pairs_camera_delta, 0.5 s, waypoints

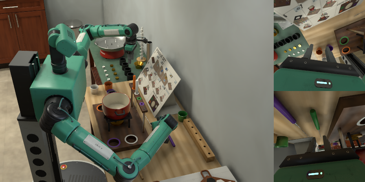R 111 201 1862, -26 18 95, -94 19 -29, 25. L -39 -204 2098, -2 82 58, -29 55 -78, 44. Base. Camera 1309, 2 -81 -58

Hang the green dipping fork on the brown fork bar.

R: position x=-1 y=+40 z=+33 rotation rx=+0.2 ry=+0.2 rz=-0.3 | L: rotation rx=+0.0 ry=+0.0 rz=-0.1 | base forward=+0 left=+0 turn_left=+0.0
